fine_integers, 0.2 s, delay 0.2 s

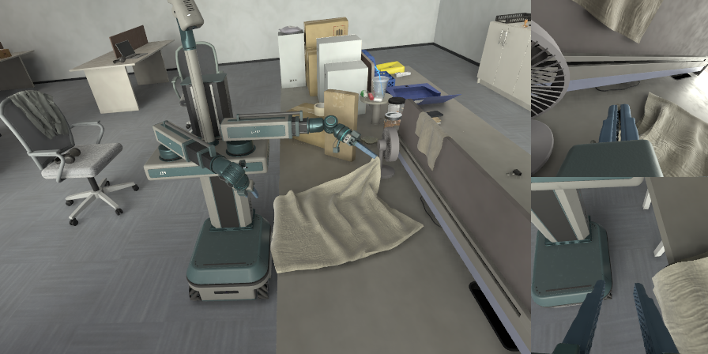R 322 235 58, -56 12 -82, 20 98 0, 37. L 228 766 158, 61 69 -40, 79 -47 41, 3. Camera 1442 432 848, -84 -10 -53, -5 99 -10
32174,23514,5806,-2604,-25196,-840,3703,22837,76632,15845,-19596,-14916,-15906,263

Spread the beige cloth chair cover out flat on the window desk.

30682,25147,5833,-2599,-25197,-845,3703,25465,78572,22199,-17456,-13808,-19354,0
